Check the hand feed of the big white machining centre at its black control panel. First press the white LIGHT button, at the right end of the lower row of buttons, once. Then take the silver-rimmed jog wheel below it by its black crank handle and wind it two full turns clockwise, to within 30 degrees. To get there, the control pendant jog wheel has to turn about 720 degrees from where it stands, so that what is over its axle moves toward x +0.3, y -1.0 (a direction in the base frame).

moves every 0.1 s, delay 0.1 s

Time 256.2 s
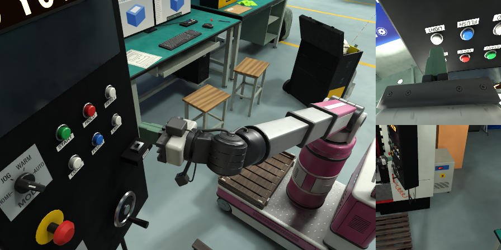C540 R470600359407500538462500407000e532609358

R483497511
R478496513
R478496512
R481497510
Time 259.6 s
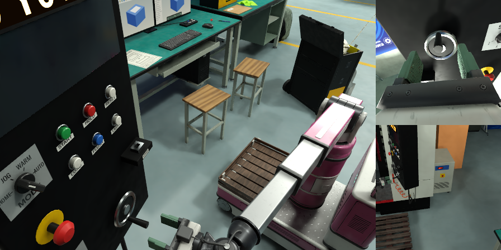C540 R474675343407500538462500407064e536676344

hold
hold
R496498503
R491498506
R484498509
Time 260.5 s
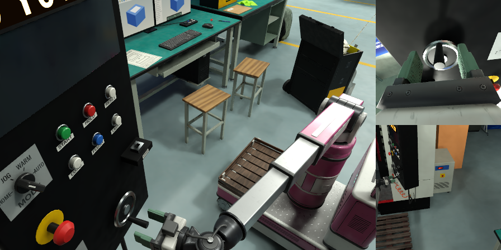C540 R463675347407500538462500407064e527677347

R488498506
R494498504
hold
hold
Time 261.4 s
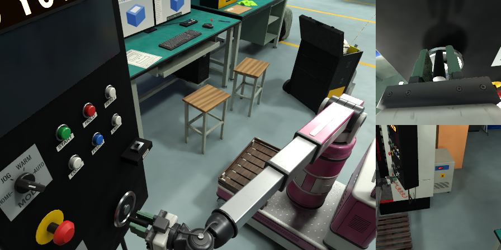C540 R459675349407500538462500407024e521676349

hold
R500498501500500500497
hold
hold
R500498501500500500508
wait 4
R499499498
R497499494
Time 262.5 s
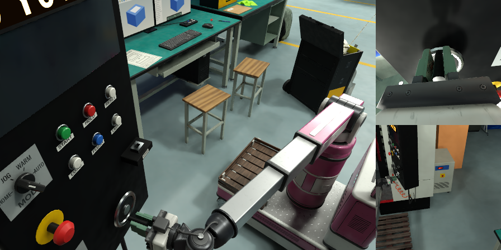C540 R459675349407500538462500407019e521676349

R495497488
R493494483500500500500
R492486482
R493479484
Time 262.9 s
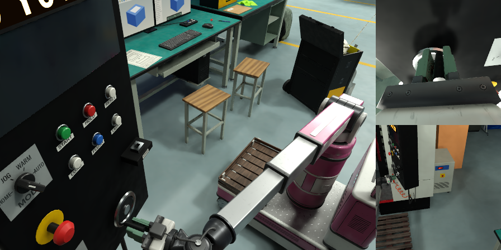C540 R456674344407500537463500407019e519676345

R495471490
R498466496
R501464504
R505465511
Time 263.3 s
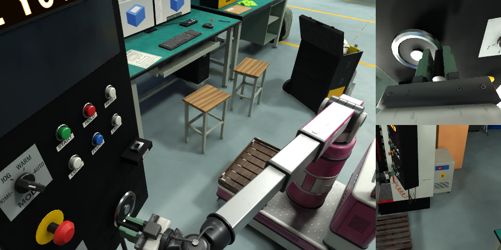C540 R455663339407500538462500407020e517667340

R507469518
R509475523
R510483526
R511491527
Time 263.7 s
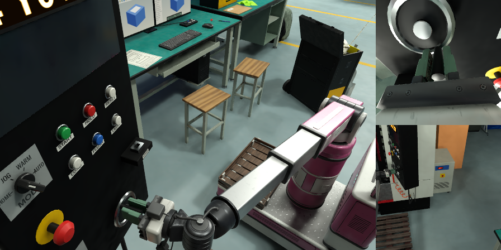C540 R457652346407500537463500407020e519656346

R511502527
R510511524
R508521519
R506527514
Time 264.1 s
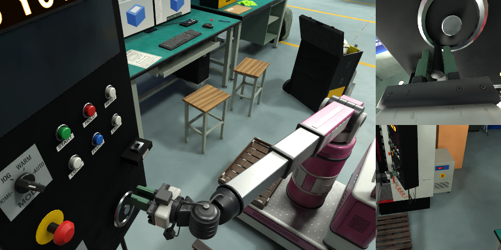C540 R461654356407500537463500407020e524657355

R503531507
R500533500
R496532491
R494529485
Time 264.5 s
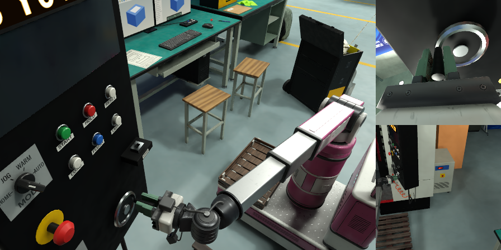C540 R462667358407500537463500407019e525668358

R492522480
R491515477
R490506475
R490497475
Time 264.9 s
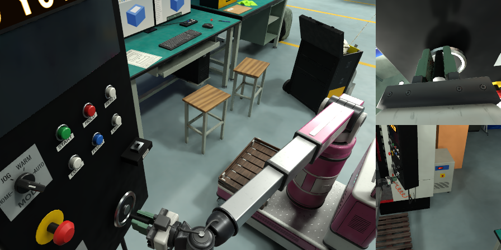C540 R459676349407500538462500407019e522677351

R491486478
R492477482
R495470488
R497467494
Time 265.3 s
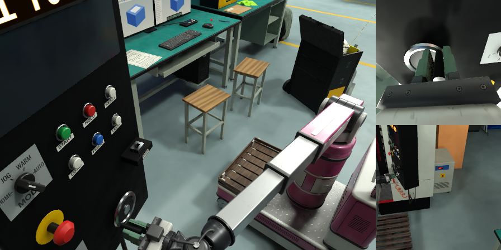C540 R455670341407500537463500407019e518673342

R500464502
R504464510
R507468518
R509473523
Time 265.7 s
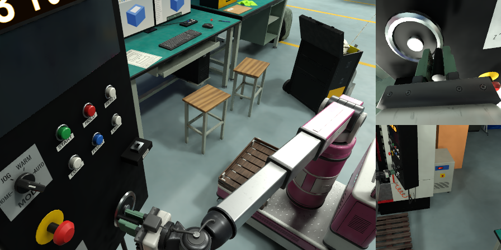C540 R455657341407500538462500407020e517661341

R510483526
R511491527
R511501527
R510509525
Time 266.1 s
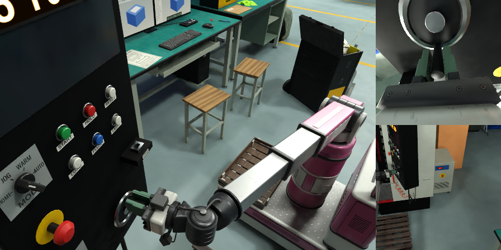C540 R459651351407500537463500407020e521655350

R508519520
R506526515
R503531508
R500533501
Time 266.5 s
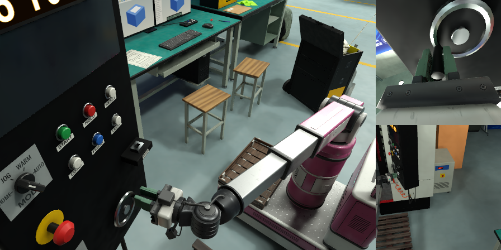C540 R462660358407500537463500407020e525661358

R497532492
R495529487
R493522484
R493516484
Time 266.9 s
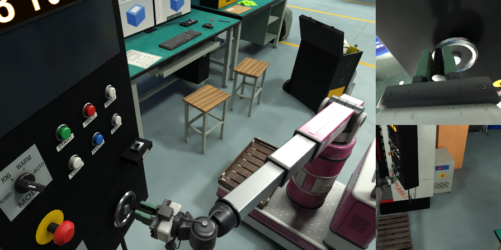C540 R461673355407500538462500407019e524673355

R494510487
R496506491
R498502496
hold
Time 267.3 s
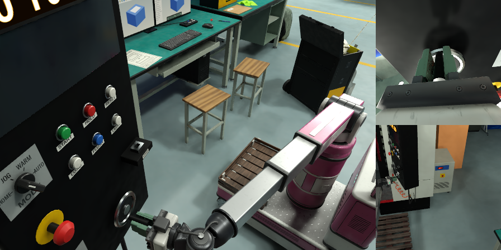C540 R459676349407500538462500407019e521677350

R500500500
hold
hold
R500500501500500500523
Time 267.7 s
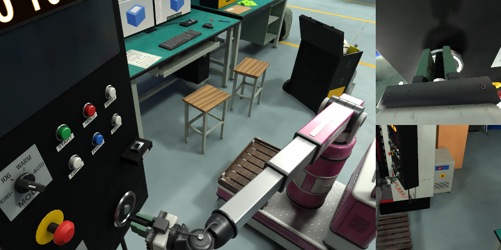C540 R459676349407500537463500407019e521677349

hold
hold
hold
R501497501499500501540
R506497499499500501540
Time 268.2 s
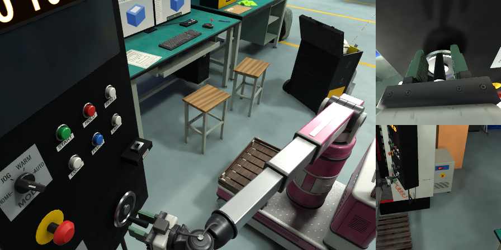C540 R459677349407500538462501407042e521678349

R513497496500500500522
R525498491
R535498487
R545498483
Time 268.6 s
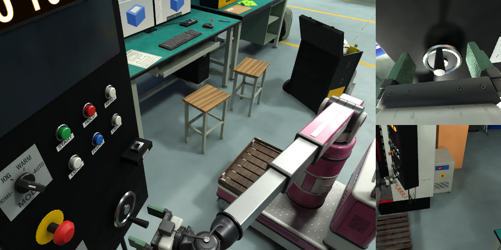C540 R464677347407500537463500407094e526678347

R548498482
R547498482
R541499485
R529499489
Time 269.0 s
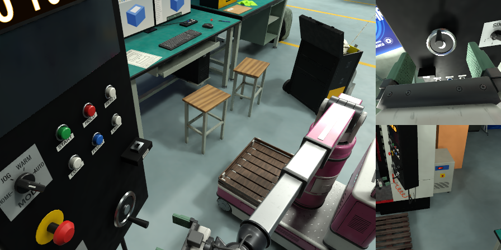C540 R483677339407500537463500407094e544678341

R518498494
R508498498
hold
hold
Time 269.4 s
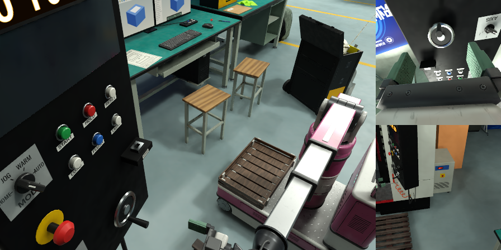C540 R492677336407500537463500407094e552678338

hold
hold
R500498501
hold
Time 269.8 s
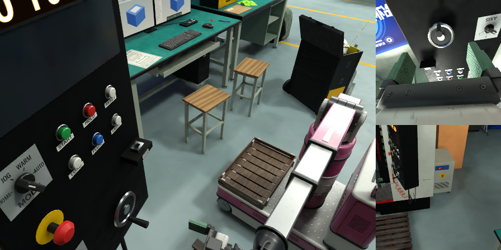C540 R492677336407500537463500407094e552678338

hold
hold
hold
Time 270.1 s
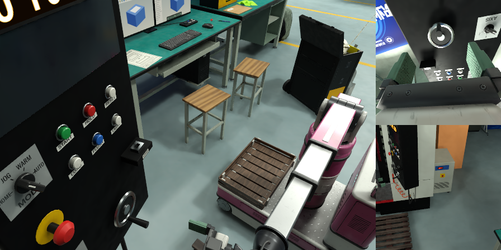C540 R492677335407500538462500407094e552678338

hold
hold
hold
hold
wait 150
done
